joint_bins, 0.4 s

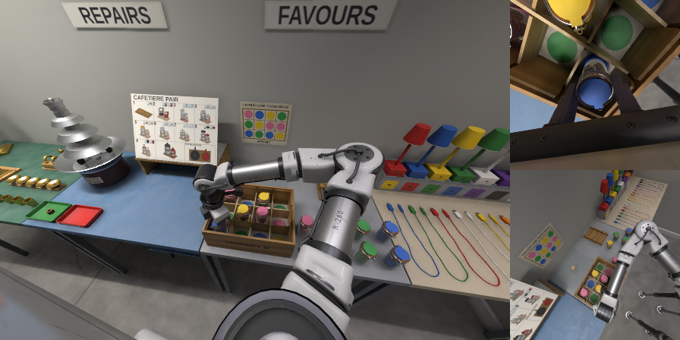R joints 21 102 -98 128 -85 76 141, 522 250 859, 0 0 -100, -58 -82 0, 49. Torso joints 616. Base. Camera 250 26 1414, 70 23 -67, 31 -95 0

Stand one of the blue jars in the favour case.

127 126 123 127 124 126 129 148 128 128 128 128
